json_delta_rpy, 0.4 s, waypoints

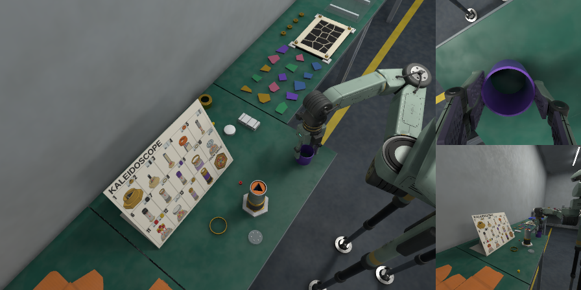R 486 -35 53, -9 5 -99, 50 87 0, 58. Base. Camera 357 626 1088, 34 -40 -85, -80 -61 -3

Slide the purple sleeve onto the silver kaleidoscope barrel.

{"arm": {"position": {"x": 30.0, "y": 103.3, "z": 113.0}, "rotation": {"roll": 0.0, "pitch": -0.1, "yaw": 0.0}, "grip": 0.44}}
